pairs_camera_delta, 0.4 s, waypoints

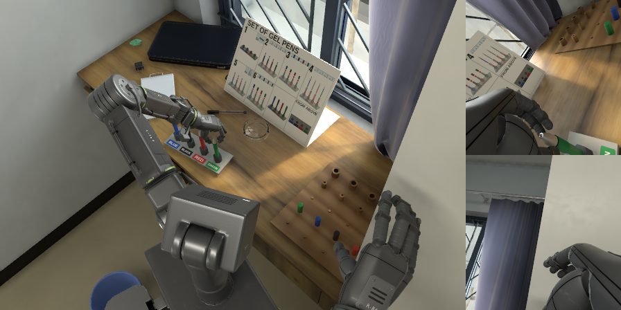R 166 89 563, 13 -50 85, 51 -70 -49, 81, tips 13 -10 103, 18 89 104, 3 90 105, -11 90 102, -24 88 86. L -61 -49 1453, 8 56 82, -96 25 -8, 19, tips 12 -24 104, 20 -56 105, 6 -56 105, -8 -34 54, -18 -33 48. Base. Camera 2165, -8 -57 -82

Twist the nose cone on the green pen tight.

R: position x=-1 y=+0 z=+0 rotation rx=+0.0 ry=-0.1 rz=+0.0 thumb thumb_x=+0 thumb_y=+0 thumb_z=+0 | L: position x=-1 y=+1 z=+0 rotation rx=-4.8 ry=-29.9 rz=-43.4 grip=+1 thumb thumb_x=+0 thumb_y=+0 thumb_z=+0 index index_x=+0 index_y=+0 index_z=+0 middle middle_x=+0 middle_y=+0 middle_z=+0 ring ring_x=+0 ring_y=+0 ring_z=+1 little little_x=+1 little_y=+0 little_z=+2 | base forward=+0 left=+0 turn_left=+0.0
